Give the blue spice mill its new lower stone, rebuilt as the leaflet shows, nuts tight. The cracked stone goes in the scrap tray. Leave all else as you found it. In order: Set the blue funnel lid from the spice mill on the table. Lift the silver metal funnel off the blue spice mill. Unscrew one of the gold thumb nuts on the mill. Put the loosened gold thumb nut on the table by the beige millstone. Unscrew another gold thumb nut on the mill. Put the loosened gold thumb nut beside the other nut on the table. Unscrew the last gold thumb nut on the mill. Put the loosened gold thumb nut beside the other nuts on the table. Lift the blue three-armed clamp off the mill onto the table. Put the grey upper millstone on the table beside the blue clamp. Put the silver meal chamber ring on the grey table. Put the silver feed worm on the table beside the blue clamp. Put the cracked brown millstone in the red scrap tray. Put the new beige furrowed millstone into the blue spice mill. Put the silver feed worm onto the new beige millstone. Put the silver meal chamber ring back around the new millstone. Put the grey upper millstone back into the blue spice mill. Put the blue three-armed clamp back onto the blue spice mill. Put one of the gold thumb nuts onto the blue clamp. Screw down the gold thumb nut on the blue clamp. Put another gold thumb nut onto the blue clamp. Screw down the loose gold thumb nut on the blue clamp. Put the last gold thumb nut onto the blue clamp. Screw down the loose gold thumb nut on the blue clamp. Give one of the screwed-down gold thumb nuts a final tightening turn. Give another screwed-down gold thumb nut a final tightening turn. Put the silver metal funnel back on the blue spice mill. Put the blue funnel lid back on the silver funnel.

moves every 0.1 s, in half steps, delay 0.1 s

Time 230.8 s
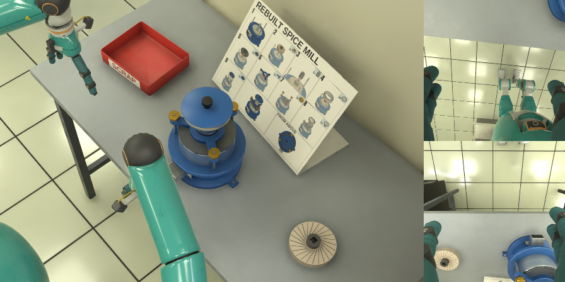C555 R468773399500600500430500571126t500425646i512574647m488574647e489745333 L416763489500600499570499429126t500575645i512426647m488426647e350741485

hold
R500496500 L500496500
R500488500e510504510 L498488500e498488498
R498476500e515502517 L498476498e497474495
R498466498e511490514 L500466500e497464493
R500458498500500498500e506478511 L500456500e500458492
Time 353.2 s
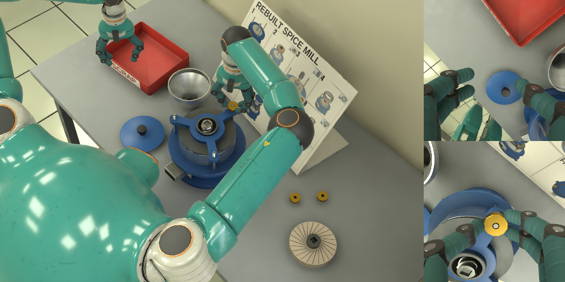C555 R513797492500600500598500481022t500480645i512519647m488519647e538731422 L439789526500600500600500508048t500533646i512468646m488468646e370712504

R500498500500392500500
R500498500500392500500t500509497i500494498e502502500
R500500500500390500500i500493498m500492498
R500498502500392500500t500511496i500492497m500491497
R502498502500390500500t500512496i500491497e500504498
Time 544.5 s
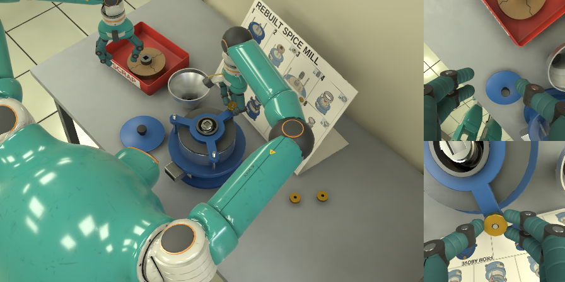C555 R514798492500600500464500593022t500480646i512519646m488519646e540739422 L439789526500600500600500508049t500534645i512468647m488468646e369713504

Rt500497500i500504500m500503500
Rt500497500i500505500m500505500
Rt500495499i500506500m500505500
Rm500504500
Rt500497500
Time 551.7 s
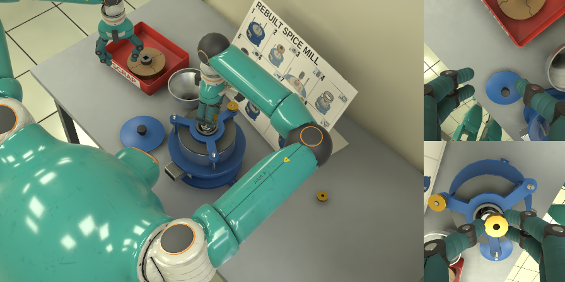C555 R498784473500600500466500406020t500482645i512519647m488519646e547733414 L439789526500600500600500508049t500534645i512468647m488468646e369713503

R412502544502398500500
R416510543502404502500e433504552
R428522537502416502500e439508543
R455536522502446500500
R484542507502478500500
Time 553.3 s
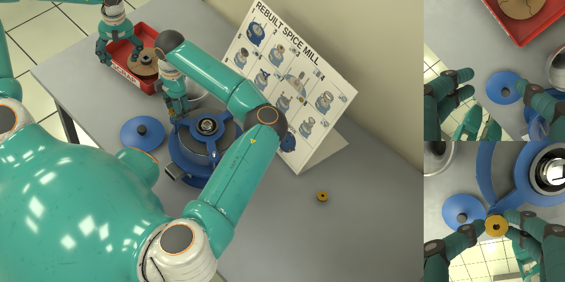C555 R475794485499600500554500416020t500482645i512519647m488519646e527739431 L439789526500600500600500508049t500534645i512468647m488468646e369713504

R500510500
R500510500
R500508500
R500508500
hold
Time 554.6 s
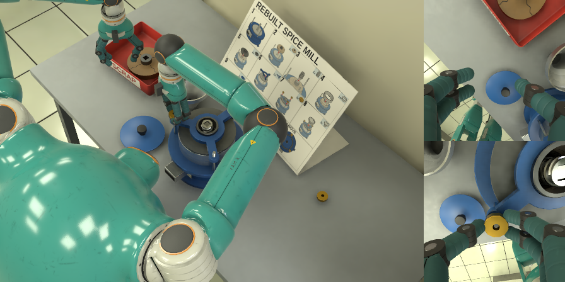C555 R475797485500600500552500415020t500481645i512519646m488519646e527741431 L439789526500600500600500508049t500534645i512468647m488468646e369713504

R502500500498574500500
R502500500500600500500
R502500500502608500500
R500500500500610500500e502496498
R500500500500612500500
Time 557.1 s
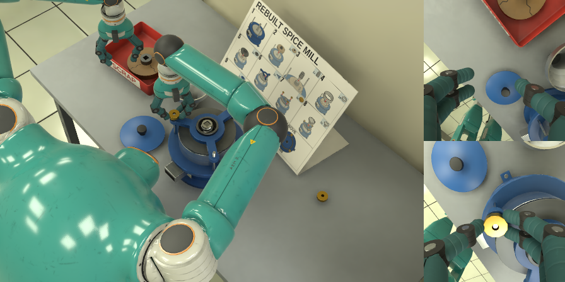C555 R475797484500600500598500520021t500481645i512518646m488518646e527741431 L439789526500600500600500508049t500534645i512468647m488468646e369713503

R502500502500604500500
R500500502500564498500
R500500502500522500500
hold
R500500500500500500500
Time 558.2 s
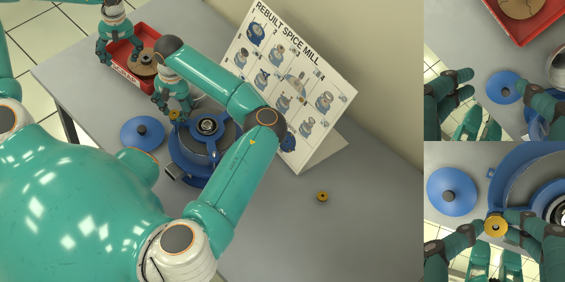C555 R475797485500600500594500465022t500480645i512519646m488519646e527741431 L439789526500600500600500508049t500534645i512468647m488468646e369713503

R500502500500438500500t500497500i500503500m500503500
R500500500500406500500t500496500i500503500m500503500
R500500500500392500500m500503500
R500500498500388500500i500502500
R500500498500388502500t500499500e502496500
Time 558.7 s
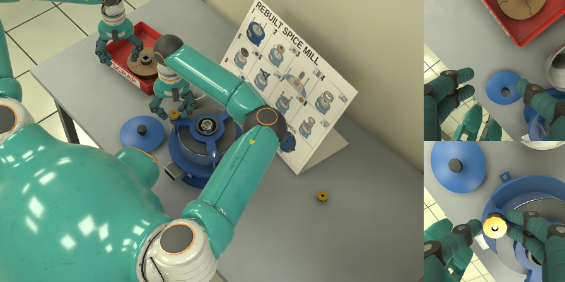C555 R475797485500600500592500540030t500476645i512523646m488523646e527741431 L439789526500600500600500508049t500534645i512468647m488468646e369713503

R500500498500390502500i500501500
R502500500500388500500i500501500
R502500500500388500500
R500500500500390500500
R500500500500390500500e500496500
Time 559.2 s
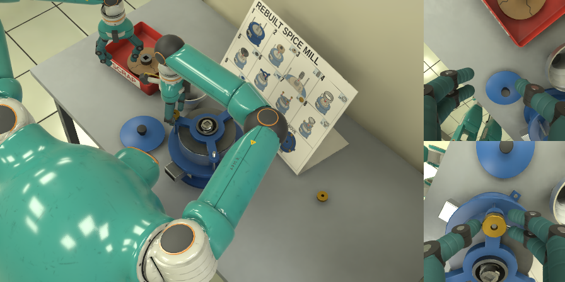C555 R475797484500600500510500600032t500475645i512524646m488524646e527741430 L439789526500600500600500508049t500534645i512468647m488468646e369713503

R500500500500388500500
R502498500500388500500
R502500500500388500500
R500500502500386502500
R500500502500388502500e500496500
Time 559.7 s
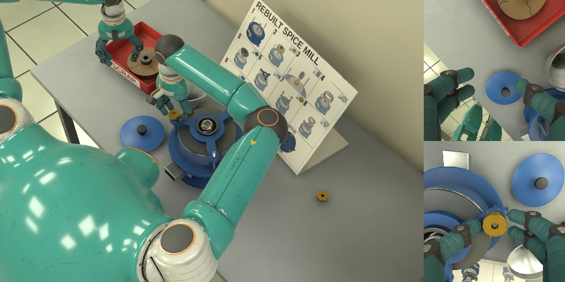C555 R475797485500600500418500557032t500475645i512524647m488524646e527741430 L439789526500600500600500508049t500534645i512468647m488468646e369713504

R500500500500388500500
R500500500500388500500
R500500500500388500500
R500500502502388500500
R500500502500388502500e500496500
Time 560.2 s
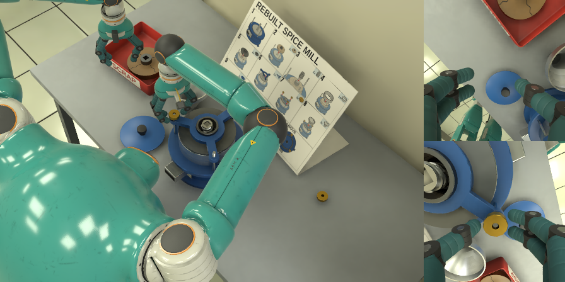C555 R475797485500600500406500465032t500475645i512524647m488524646e527741431 L439789526500600500600500508049t500534645i512468647m488468646e369713504

R500500500500388500500
R500498500502390500500
R498500500500388500500
R498500500500388500500
R498500500500388500500e498496500
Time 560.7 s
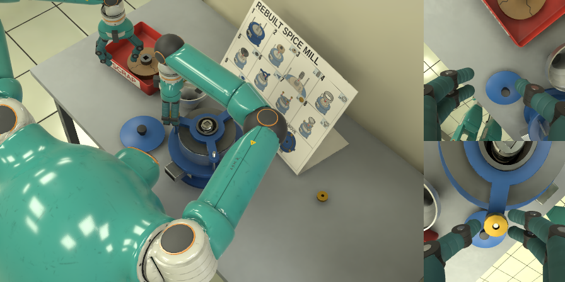C555 R475797485500600500496500400032t500475645i512524647m488524646e527742431 L439789526500600500600500508049t500534645i512468647m488468646e369713504

R500500500500396500500
R500500500500436500500
hold
R500500500500496500500
hold
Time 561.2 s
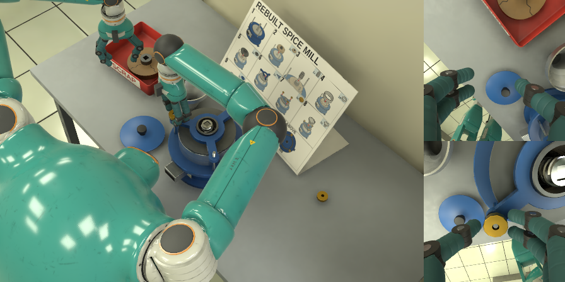C555 R475797485500600500554500416032t500475645i512524647m488524646e527741431 L439790526500600500600500508049t500534645i512468647m488468646e369713503

hold
R500498500500506500500t500504500i500496500m500497500
R500496500500508500500t500505500i500495500m500496500
R500498502500508500500t500505500
R500500500500510500500t500505500i500495500m500496500
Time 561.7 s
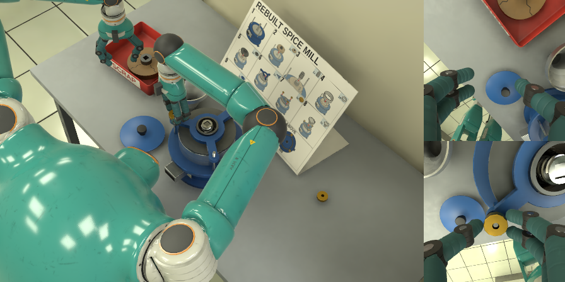C555 R475796485500600500551500414026t500478646i512521647m488521646e527741431 L439789526500600500600500508049t500534645i512468647m488468646e369713503

R500500500500510500500t500501500i500499500m500501500
R500500500500516500500t500505498i500496499m500497499
R500502500500554500500t500510496i500493497m500493498
R500502500500592500500t500513495i500490497m500490497e502496500
R500500500500608500500
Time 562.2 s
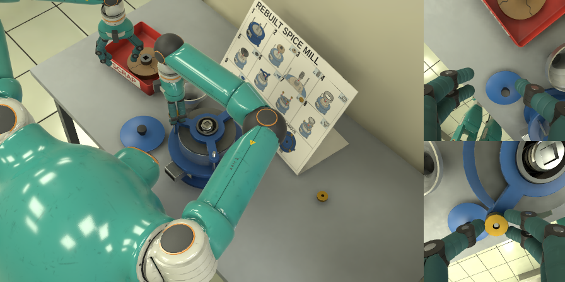C555 R475797485500600500521500402022t500481645i512519646m488520646e527741431 L439789526500600500600500508049t500534645i512468647m488468646e369713503

R500500500500612500500i500490497m500491497
R500500500500612500500
R500500500500614500500
R500500500500614500500e500494498
R498500500500612500500
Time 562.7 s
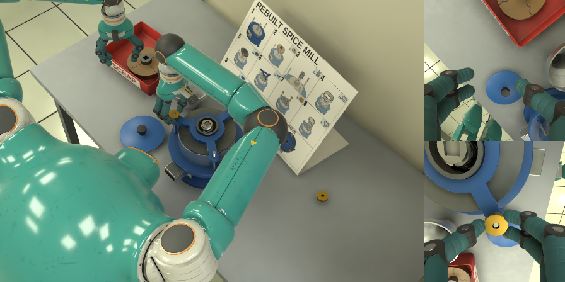C555 R475797485500600500424500435021t500481645i512519646m488519646e527742431 L439789526500600500600500508049t500534645i512468647m488468646e369713504

R498500500500612500500
R498500500500612500500
R498500500500612500500e500496502
R498500502500612500500
R498500502500612500500
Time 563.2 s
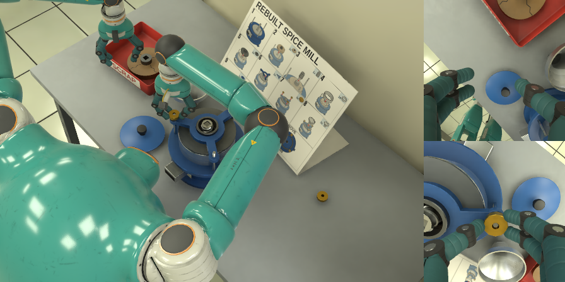C555 R476797484500600500403500525021t500481645i512518646m488519646e528741430 L439789526500600500600500508049t500534645i512468647m488468646e369713504

R498500502500612500500
R498500502500612500500e498496502
R498500502500614500500
R498500502500614500500
R498500502500614500500
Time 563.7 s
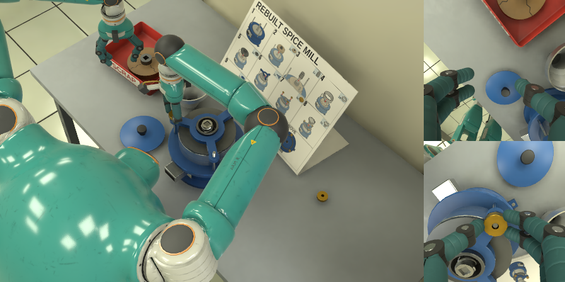C555 R475797484500600500475500597021t500480645i512518646m488519646e527740430 L439789526500600500600500508049t500534645i512468647m488468646e369713503

R499500504500612500500e498494502
R499500504500610500500
R500500502500612498500
R499500504500614498500
R499500504500612500500
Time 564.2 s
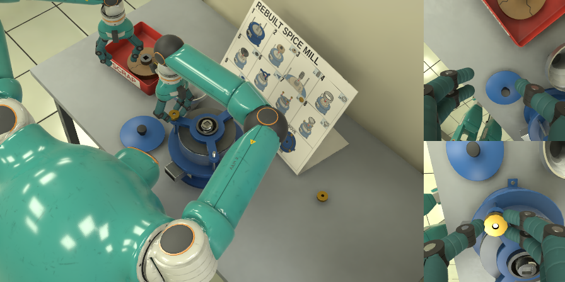C555 R475797484500600500574500567021t500480645i512518646m488519646e527740430 L439789525500600500600500508049t500534645i512468647m488468646e369713503

R500500502500612500500e500494500
R500500502500614500500
R500500502500606500500
R500500502500566500500
hold
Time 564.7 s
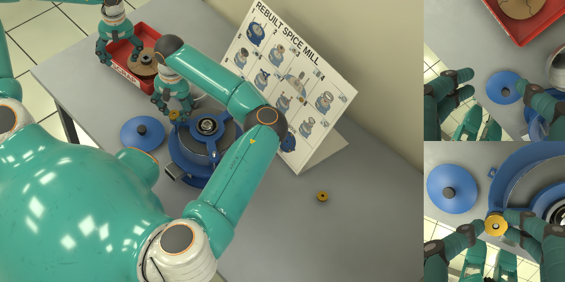C555 R475797485500600500593500464021t500480645i512518646m488519646e527740431 L439789526500600500600500508049t500534645i512468647m488468646e369713504

hold
R500500502500500500500
Rt500510497i500494498m500494499
R500500500500496500500t500503499i500498499m500498499
R500500500500490500500t500499500i500501500m500501500
R502500500500484500500t500497500i500502500m500502500
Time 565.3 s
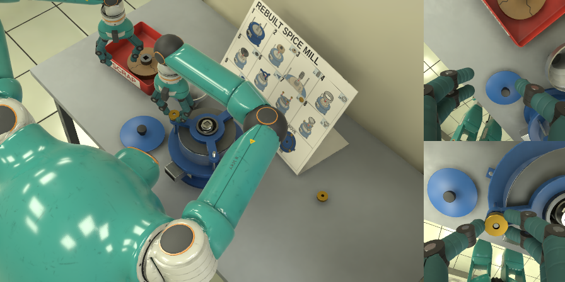C555 R475797485500600500593500463022t500480645i512519646m488520646e527740431 L439789526500600500600500508049t500534645i512468647m488468646e369713504

R502500500500472500500t500496500i500503500m500503500
R500500500500438500500m500503500
R500500500500404500500t500498500i500503500m500502500e498496500
R500500500500392500500t500498500
R500500498500388500500
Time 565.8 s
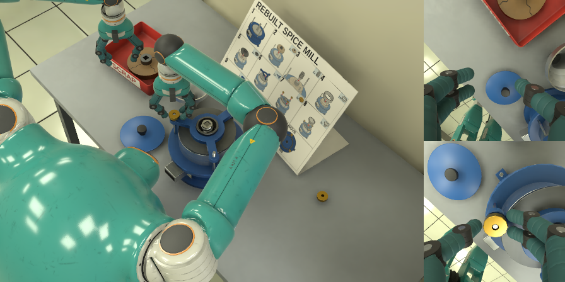C555 R475797485500600500598500519030t500476645i512523646m488523646e527740431 L439789526500600500600500508049t500534645i512468647m488468646e369713503

R500502498500390500500i500501500m500501500
R500500500500388500500
R500500500500388502500e502496500
R500500500500388502500
R502500500500390500500
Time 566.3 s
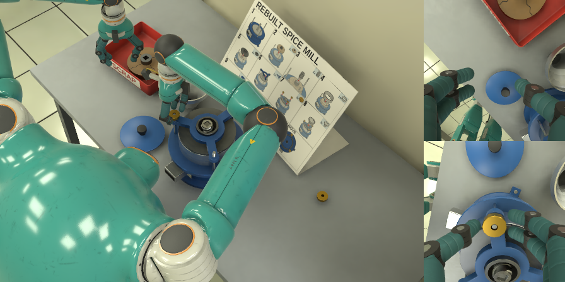C555 R475797485500600500530500595032t500475645i512524646m488524646e527740431 L439790526500600500600500508049t500534645i512468647m488468646e369713503

R502498500500388500500
R500500500500390500500
R500500500502390500500e502498498
R500500500500388502500
R502500500500386502500
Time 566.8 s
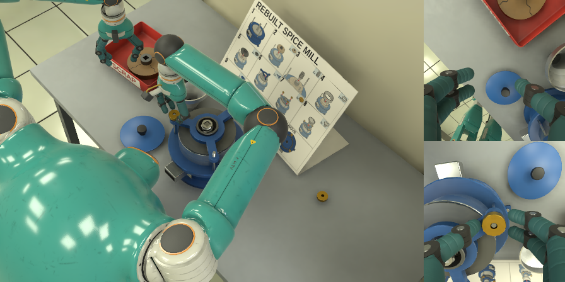C555 R475797485500600500432500573032t500475645i512524646m488524646e527741431 L439789526500600500600500508049t500534645i512468647m488468646e369713504

R500500500500388500500
R500500500500390500500e500496500
R500500502500388500500
R502500502502388500500
R500500502500388500500
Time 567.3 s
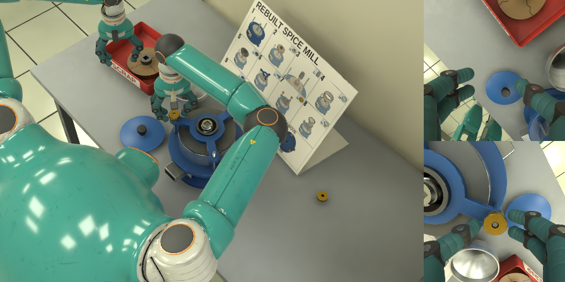C555 R475797485500600500403500475032t500475645i512524646m488524646e527741431 L439789526500600500600500508049t500534645i512468647m488468646e369713504

R500500500500388500500
R498500500500390502500e500496500
R498500500500390500500
R500500502500386500500
R500500500500386502500
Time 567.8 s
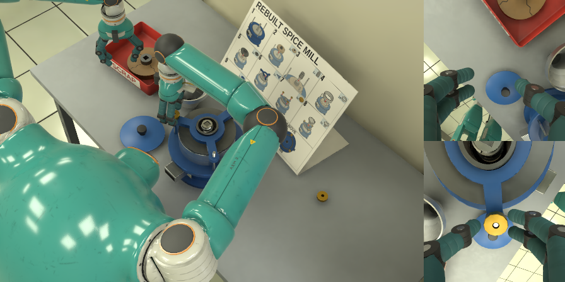C555 R475797485500600500475500403032t500475645i512524646m488524646e527741431 L439789526500600500600500508049t500534645i512468647m488468646e369713504

R498500500500390502500e500498498
R498500500502398500500
R500500500502436500500
R500502500500476500500
R500500500
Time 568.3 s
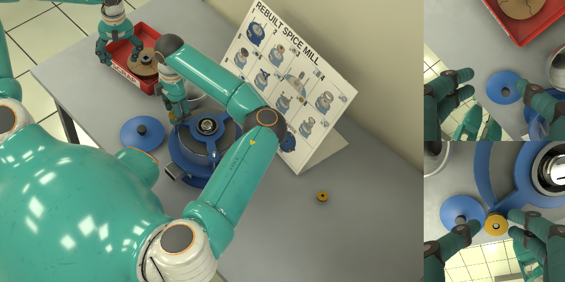C555 R475797485500600500554500416032t500475645i512524646m488524646e527741431 L439789526500600500600500508049t500534645i512468647m488468646e369713503

hold
R500500500500502500500t500504500i500496500m500497500
R500500500500506500500t500505500i500495500m500496500
R500500500500508500500
R500500500500508500500t500505500i500495500m500496500
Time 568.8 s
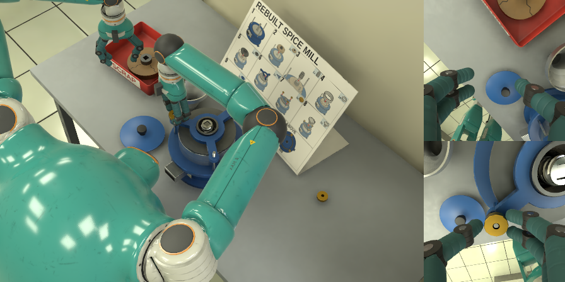C555 R475797485500600500553500415028t500477645i512522646m488522646e527741431 L439789526500600500600500508049t500534645i512468647m488468646e369713503

R500500500500508500500t500501500i500501500m500496500
R500500500500510500500t500502499i500498499m500499500
R500500500500518500500t500507497i500494498m500496498
R500500500500554500500t500512495i500491497m500493497
R500500500500592500500t500509497i500493498m500494498e502496500
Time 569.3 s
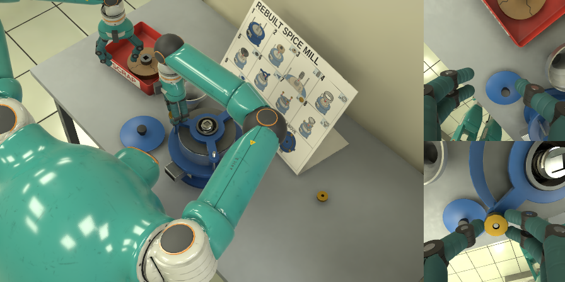C555 R475797485500600500537500407023t500480645i512520646m488520646e527741431 L439789526500600500600500508049t500534645i512468647m488468646e369713503

R500500500500606500500
R500498498500610500500
R500498498500612500500i500493498
R500500500498612500500t500509497m500494499e498496500
R498500500498614500500t500510497i500492498
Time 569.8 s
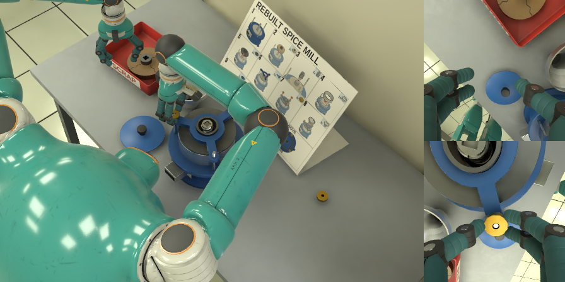C555 R475797485500600500449500414022t500481645i512519646m488519646e528742430 L439789526500600500600500508049t500534645i512468647m488468646e369713504

R498500500500612498500t500511496i500491497m500493498
R498500500500612500500t500512495m500493497
R498500500500612500500e502496500
R498500500500612500500t500512496m500493498
R498498500500612500500
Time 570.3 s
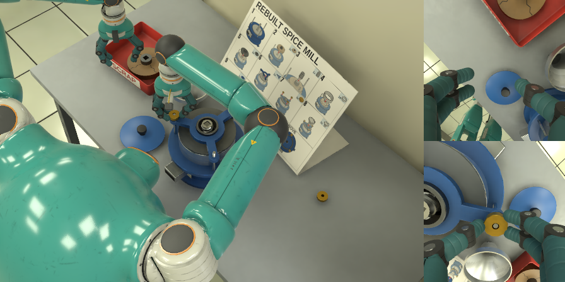C555 R476797484500600500400500504021t500481645i512518646m488519646e527741430 L439789526500600500600500508049t500534645i512468647m488468646e369713504

R498498502500614500500
R498500502500612500500
R498500502500612500500e498494500
R498500502500614500500
R500500502500612500500
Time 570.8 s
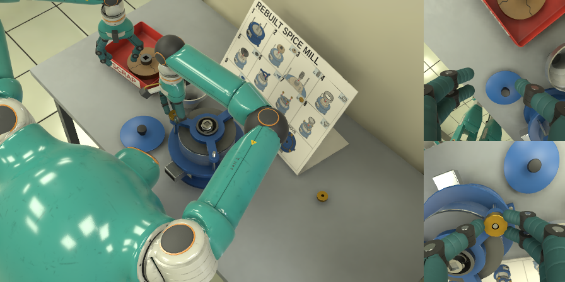C555 R475797484500600500456500590021t500480645i512518646m488518646e528741430 L439789526500600500600500508049t500534645i512468647m488468646e369713504

R500500502500614500500
R500500502500614498500
R500500502500612498500e498494502
R500500502500612500500
R500500502500612500500
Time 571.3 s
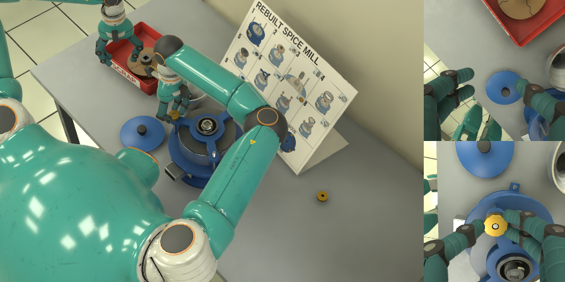C555 R475797484500600500566500575021t500480645i512518646m488518646e527741430 L439789526500600500600500508049t500534645i512468647m488468646e369713504

R500500502500614500500
R500500502500612500500e500494500
R500500502500612500500
R502500502500606500500
R502500500500564500500
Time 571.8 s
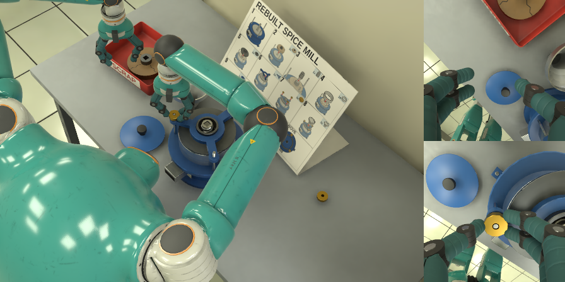C555 R475797485500600500598500478021t500481645i512518646m488519646e527740431 L439789526500600500600500508049t500534645i512468647m488468646e369713504

R500500500500522500500t500510496i500493498m500494498
Rt500508497i500495499m500496499
hold
Rt500506498i500496499m500497499
R500500500498496500500t500502499i500498499m500499499
R500500500498492500500t500499500i500501500m500501500
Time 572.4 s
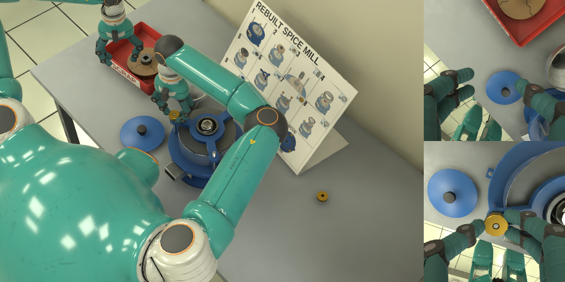C555 R475797485500600500592500460022t500481645i512519646m488519646e527740430 L439789526500600500600500508049t500534645i512468647m488468646e369713504

R500500500500484500500t500498500i500502500m500502500
R500500500500470500500t500497500i500503500m500503500
R500500500500436500500t500497500i500503500m500503500
R500500500500404500500e502496498
R500500498502392500500t500498500
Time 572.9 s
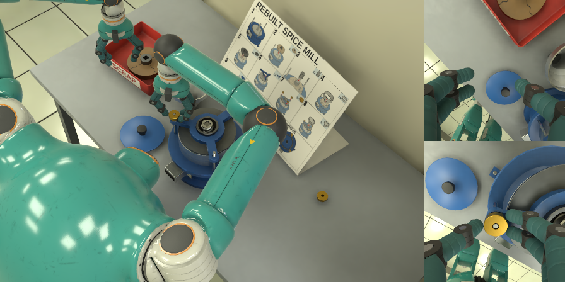C555 R475797485500600499599500489028t500477645i512522646m488522646e527741431 L439789526500600500600500508049t500534645i512468647m488468646e369713504

R500500498502390500500i500501500m500501500
R500500498500388500500i500501500
R502500500500390500500t500499500
R502500500500390502500e500496500
R500500500500390502500
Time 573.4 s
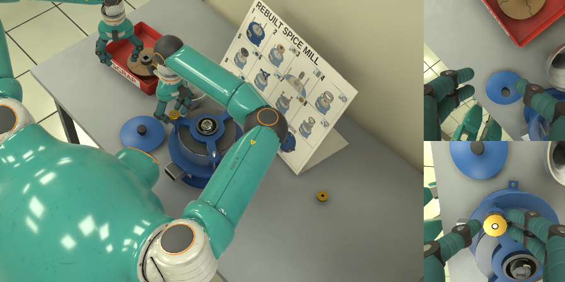C555 R475797484500600500559500581032t500475645i512524647m488524646e527741431 L439789526500600500600500508049t500534645i512468647m488468646e369713504

R500500500500388500500
R500500500500388500500
R502500500500388500500
R502500500500388500500e500496500
R500500500500388500500
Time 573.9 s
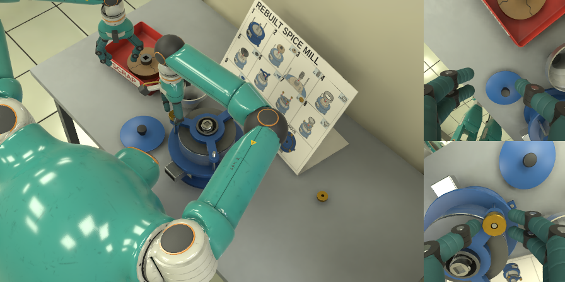C555 R475797484500600500468500595032t500475645i512524647m488524646e527741430 L439789526500600500600500508049t500534645i512468647m488468646e369713504

R500500500500390500500
R500500500500390500500
R500500502500390502500
R500500502500388502500e500496500
R500500500500388500500
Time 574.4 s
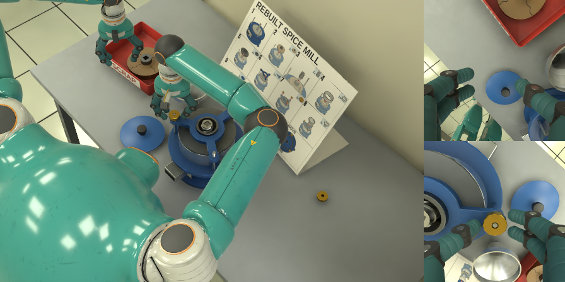C555 R475797485500600500400500507032t500475645i512524647m488524646e527742430 L439789526500600500600500508049t500534645i512468647m488468646e369713504

R500498500500388500500
R500500502500388500500
R500500502502388500500
R498500500500388502500e500496500
R498500500500388500500
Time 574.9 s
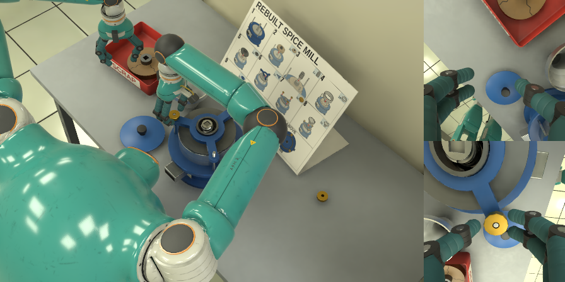C555 R475797485500600500437500423032t500475645i512524647m488524646e527742431 L439789526500600500600500508049t500534645i512468647m488468646e369713504

R500500500502388500500
R500500500500386500500
R500500500500394500500
R498500500500436500500
R500502500500478500500
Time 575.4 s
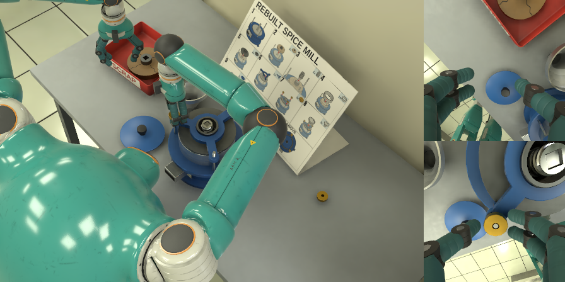C555 R475797485500600500545500411032t500475645i512524647m488524646e527742431 L439789526500600500600500508049t500534645i512468647m488468646e369713504

R500500500
hold
Rt500504500i500496500m500497500
R500500500500504500500i500495500m500496500
R500500500500508500500t500505500i500495500e500492500
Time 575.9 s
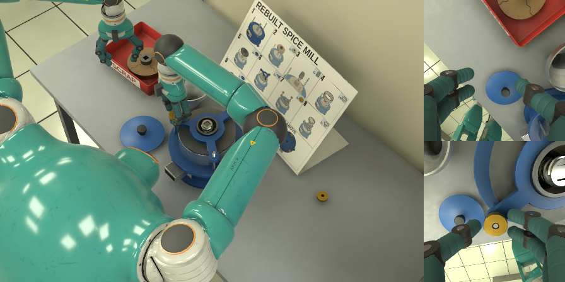C555 R475797485500600500554500416029t500476645i512523647m488523646e527742431 L439789526500600500600500508049t500534645i512468647m488468646e369713504

R500500500500510500500t500504500i500495500m500496500
R500500500500510500500t500504500i500495500m500496500
R500500500500510500500t500499500i500499500m500496500
R500500500500516500500t500503499i500497499m500499500
R500500500500552500500t500509497i500494498m500495498
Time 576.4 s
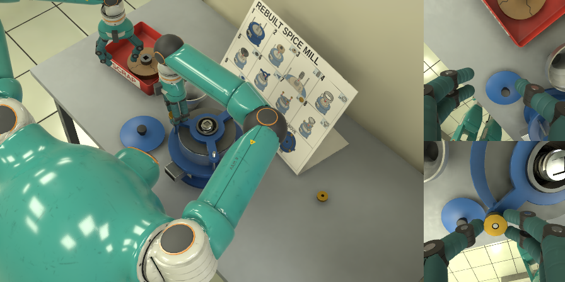C555 R475797485500600500545500411024t500479646i512519647m488519647e527741431 L439789526500600500600500508049t500534645i512468647m488468646e369713504

R500500500500592500500t500514495i500491497m500492497
R500500500500608500500i500491497m500491497
R500500500500612500500t500513495i500490496m500491497e500496500
R500500500500612500500
R500500500500614500500
